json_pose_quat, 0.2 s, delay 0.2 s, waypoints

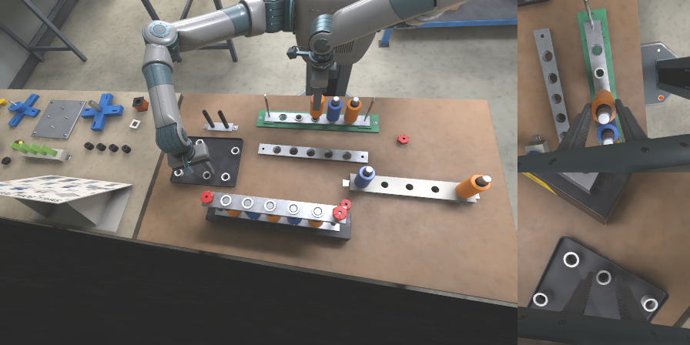R 674 -426 38, 0 0 -100, 40 -92 0, 43. L 394 -40 130, -1 -1 -100, -100 -1 1, 47. Base. Camera 964 -33 844, -36 -21 -91, -17 97 -16
{"right": {"position": [0.674, -0.426, 0.038], "rotation": [0.001, 0.979, 0.202, 0.000], "gripper": 0.043}, "left": {"position": [0.394, -0.040, 0.130], "rotation": [0.004, 0.711, -0.703, 0.000], "gripper": 0.047}, "base": [0.000, 0.000, 0.000]}

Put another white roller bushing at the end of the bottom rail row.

{"right": {"position": [0.675, -0.426, 0.025], "rotation": [0.000, 0.979, 0.204, 0.001], "gripper": 0.003}, "left": {"position": [0.394, -0.041, 0.115], "rotation": [0.000, 0.711, -0.703, 0.000], "gripper": 0.037}}
